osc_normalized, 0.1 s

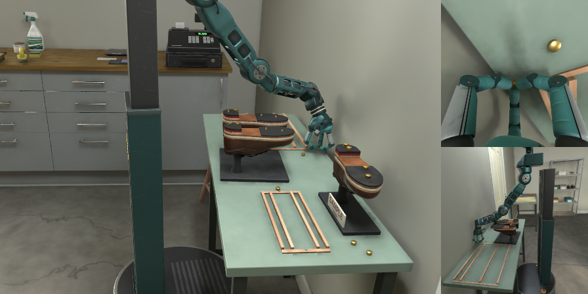R 589 26 12, 11 8 -99, -43 90 2, 10, tips 0 -13 136, 11 6 136, -12 7 137. Base. Camera -193 -1381 657, 23 89 -39, 97 -24 3

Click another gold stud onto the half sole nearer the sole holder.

[0.000, -0.001, 0.035, 0.000, 0.000, 0.000, 1.00, 0.000, 0.000, 0.000, 0.000, 0.000, 0.000, 0.000, 0.000, 0.000, 0.000, 0.000, 0.000]
